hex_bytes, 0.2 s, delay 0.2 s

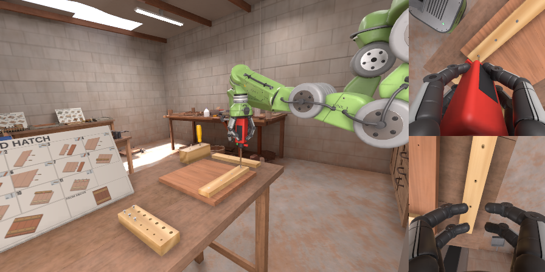R 160 255 980, 0 100 0, 46 0 89, 24, tips 18 -20 130, 18 20 131, -18 20 131, -18 -20 131. L 150 185 785, 1 100 3, -100 1 -7, 18, tips 21 16 144, 18 -18 145, -18 -17 145, -18 18 145. Base. Camera 364, -1 21 98, 100 6 0

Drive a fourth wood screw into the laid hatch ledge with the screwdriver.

800800800800800800CEF800800800800800800800800800800800800800800800800800800F9F800800800800800800800800800800800800800800800
